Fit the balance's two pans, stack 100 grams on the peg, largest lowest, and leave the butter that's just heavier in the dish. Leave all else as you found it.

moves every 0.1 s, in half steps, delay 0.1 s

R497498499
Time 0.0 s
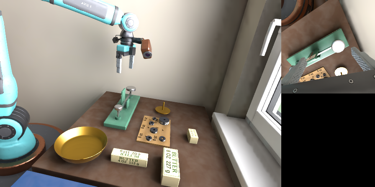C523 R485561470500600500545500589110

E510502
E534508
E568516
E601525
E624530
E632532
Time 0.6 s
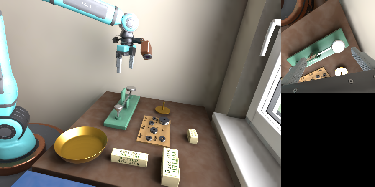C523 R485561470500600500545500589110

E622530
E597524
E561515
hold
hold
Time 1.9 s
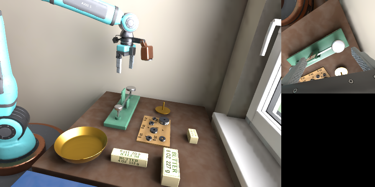C523 R485561470500600500545500589110

E500605
E500611
E500596
E500564
hold
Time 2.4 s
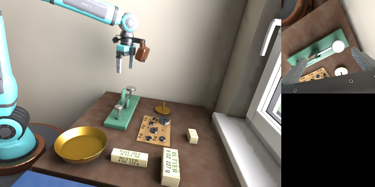C523 R485561470500600500545500589110

hold
hold
hold
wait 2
R518506491499496494460
R541518484498490487460
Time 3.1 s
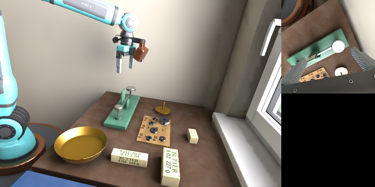C523 R485561470500600500545500589110

R575534471495482480460
R597546463492478475460
R611552458491474469474
R614554457491474467500
R615552458493472467500
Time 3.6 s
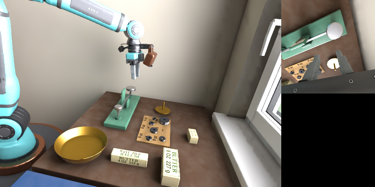C523 R505571463517598497530498595040

R615552458492472467500
R615552457492472467500
R612550460493474467500
R594540466494478473500
R568530475496484478500
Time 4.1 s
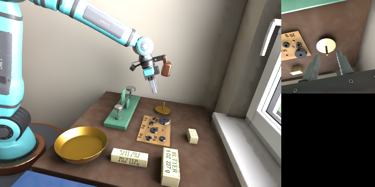C523 R532583454541591498509498600040

R535514487
R514504495
hold
R498496498500500498500
hold
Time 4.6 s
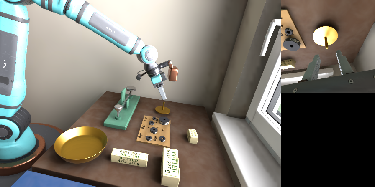C523 R538586452548588499503500600040

hold
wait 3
R496494500
hold
hold
R498496498
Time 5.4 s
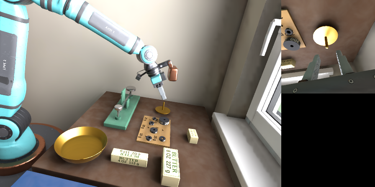C523 R538586451548588499503500600040

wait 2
R500510500
R504526500
R506544500
R510552498
R508554498
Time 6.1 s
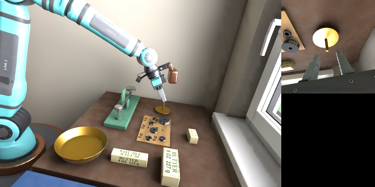C523 R539591451548588499503500600040

R508548498
R504534500
R502520500
R500508500
hold
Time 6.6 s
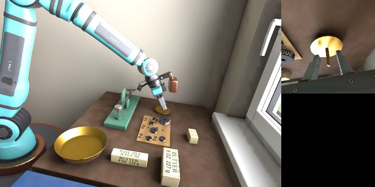C523 R541601451548588499503500600040

hold
R498496498500500500460
hold
hold
hold
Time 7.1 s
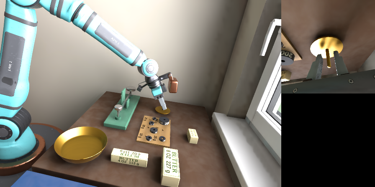C523 R541601451548588499503500600008

hold
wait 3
R498476500
R494450498
R482414491
R465392479
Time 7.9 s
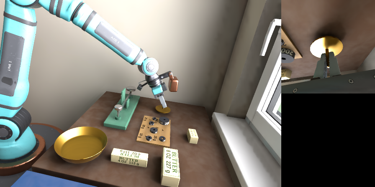C523 R541596451548588499503500600008

R441396464500504500500
R420412451500506500500
R404440442500510500500
R394458433500512500500
R391470431500512500500
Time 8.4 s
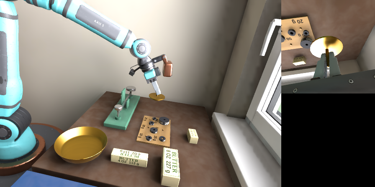C523 R525577441548588497507499600008

R390474431500510500500
R388476431498510500500
R387478431498510500500
R387482428500512500500
R392492431500512500500
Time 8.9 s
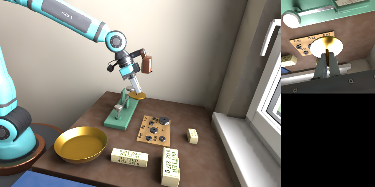C523 R500572425548587493516500599008

R416510447
R445526468498504502500
R475524487
R491512496
hold
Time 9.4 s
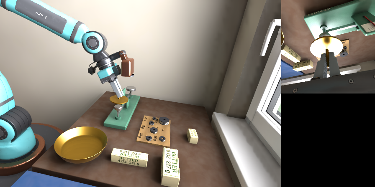C523 R486575416547588490520500598008

hold
hold
R500506500
R500514500
R500520500
R498518500
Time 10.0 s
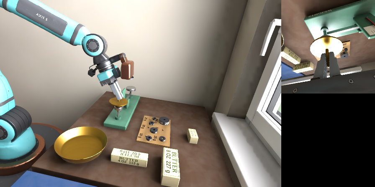C523 R486578416547588490520500598008

R498518500
R498518500
R498518500
R498516500
hold
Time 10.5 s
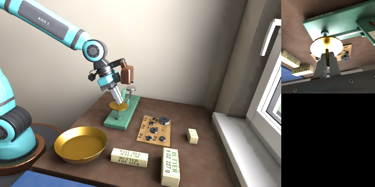C523 R486583416547588490520500598008

hold
hold
R498498500500500500521
hold
hold
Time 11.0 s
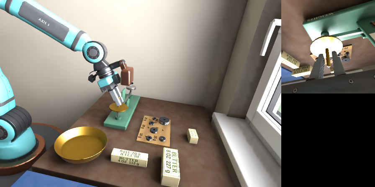C523 R486583416547588490520500598029

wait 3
R498476500
R495454495
R479430476
R460428453502502500505
R448448439508512498500
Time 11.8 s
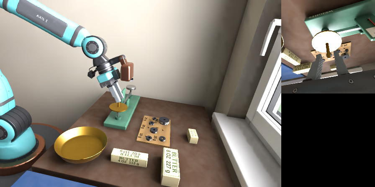C523 R484575414547588490520500598029

R446478436516522497500
R440510428521530495500
R431524415524532496500
R423532407522530495500
R423534406520528496500
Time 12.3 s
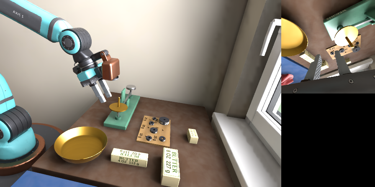C523 R470573397548588494538485591034

R421536406518528496500
R422536405519528497500
R421536404519528496500
R421538403518528498500
R422536403518528498500
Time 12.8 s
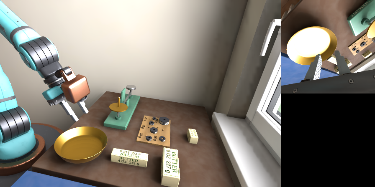C523 R453582375550586498556469577034

R424536407519526498500
R437530422514522498500
R453522443511516500500
R473512468
R487504488501504501500
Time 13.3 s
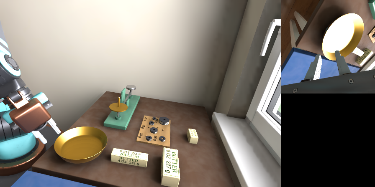C523 R438589357552586500567459562034

R497500497
hold
R499498501500500500500
R499500501
R504510501
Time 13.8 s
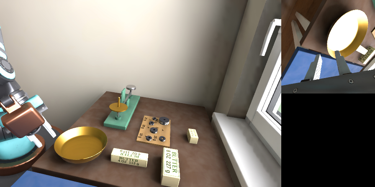C523 R438589356551586500568459561034

R513524498
R521538497
R527548497
R527548500
R526542501
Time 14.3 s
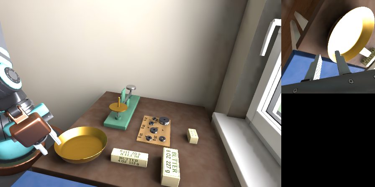C523 R443598356551586500568459561034

R517528502
R511518502
R504508501
hold
hold
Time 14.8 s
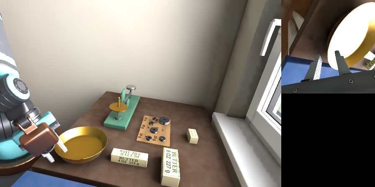C523 R445602356551586500568459561034

R500498500500500500467
hold
hold
R497498500
hold
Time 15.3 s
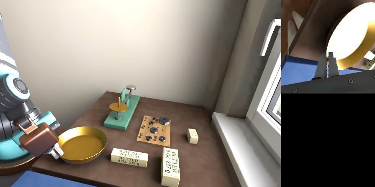C523 R446602356552586500568459561005

hold
R499478501
R499452501
R500412506
R502386515
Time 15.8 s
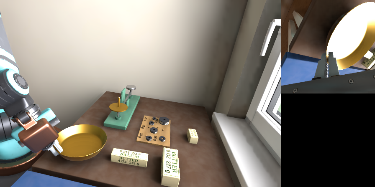C523 R445595356551586500568460561004

R509374529
R515378546
R525396568501498499500
R532416590501494499500
R538446610501492499500
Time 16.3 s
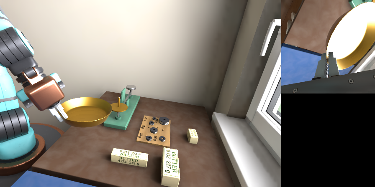C523 R450570368551586500568460562004

R542466617503492497500
R543482623503492497500
R543486625
R545488626501494499500
R544488626503494497500
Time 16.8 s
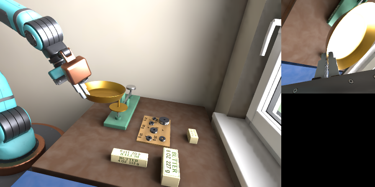C523 R460565395551586502565460565004

R545490625503492497500
R543490625503492497500
R545490626501492499500
R545488628501492499500
R545488627
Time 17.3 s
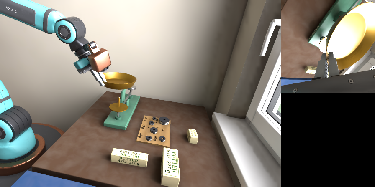C523 R470563424551586505561460569004

R545490626504492499500
R545496625504492499500
R544506625503490500500
R539530616502492499500
R535554600
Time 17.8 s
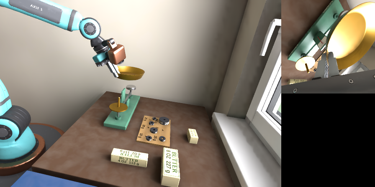C523 R481563452551586508557460572004

R522568567
R512564534
R500540510
hold
hold
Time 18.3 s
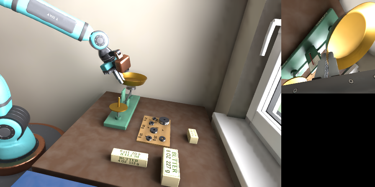C523 R484575460551586509556459572004

hold
hold
R501506502503500498500
R502514503
R502520503503500498500
R500518503
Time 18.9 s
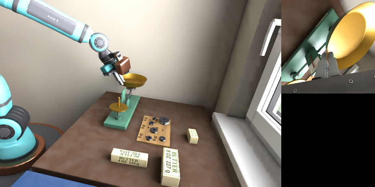C523 R484577461551585510556458572004

R497518500
R497520500
R497520500
R498516501
R498508501
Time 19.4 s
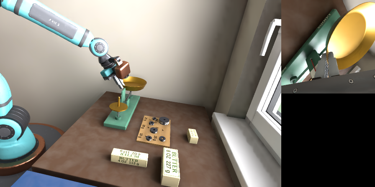C523 R484582461552585510556458572004

hold
hold
R498498501502500499500
hold
hold
R498500501500500500519
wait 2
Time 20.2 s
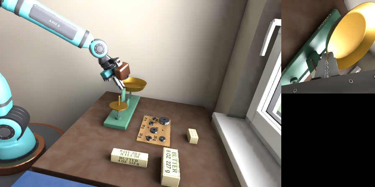C523 R484583461552585510556458571004

hold
hold
hold
hold
hold
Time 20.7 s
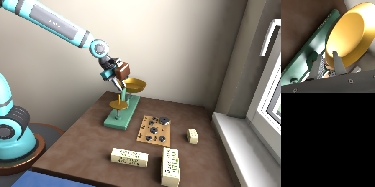C523 R484583461552585510556458571023

hold
hold
hold
hold
hold
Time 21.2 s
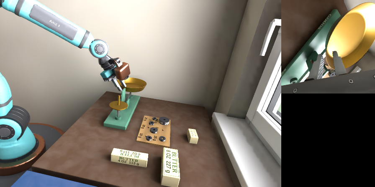C523 R484583461552585510556458571023

R488482497
R482464494
R494440479
R516430462498500501500
R545446437491502505500
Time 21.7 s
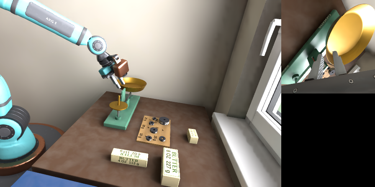C523 R483576459552585510556458571023

R560474418481504508525
R572500403475506510500
R575510398473506511500
R577516395475506510500
R577518394476506509500
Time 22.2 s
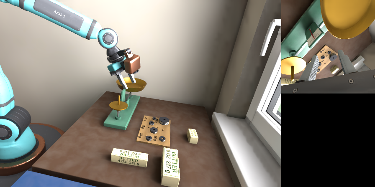C523 R498573439546589496560473575048

R576520394476506509500
R577520395476508509500
R576524397472508510500
R570534401469508510500
R563556414475506508500
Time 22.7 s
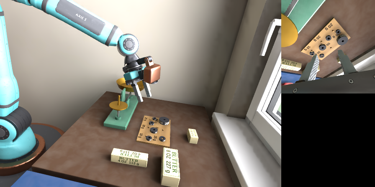C523 R516578415537590477566492575048

R552574429
R535576455
R517564477
R502538493
hold
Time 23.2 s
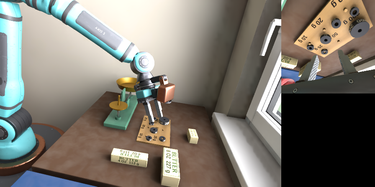C523 R525593403534589469567500574048

hold
hold
hold
R500512500
R500528500
R500544500
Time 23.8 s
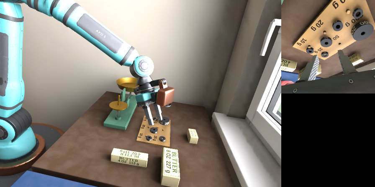C523 R525596403535588469567500574048

R499546499
R497538500
R497524500
hold
R499502499
